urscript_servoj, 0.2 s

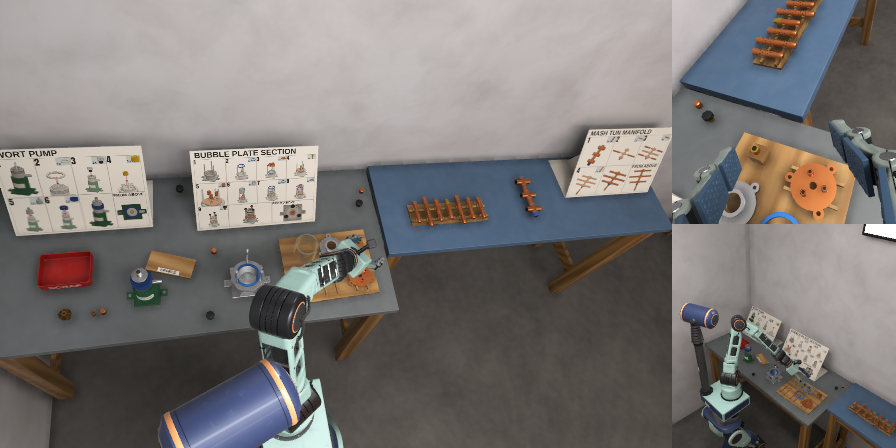R joints -32 18 -65 132 69 -6 141, 448 -318 238, 41 -61 -68, -83 -56 0, 87. Torso joints 354. Base. Camera -142 161 1598, 44 -25 -86, -20 -96 18
servoj([-0.5666, 0.3229, -1.1287, 2.3059, 1.2002, -0.1113, 2.4554])
rq_move(94)
set_torso([0.354])
set_base([0.000, 0.000, 0.0000])

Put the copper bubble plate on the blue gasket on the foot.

servoj([-0.5427, 0.3574, -1.1196, 2.3049, 1.2326, -0.1169, 2.4762])
set_base([0.000, 0.000, 0.0001])
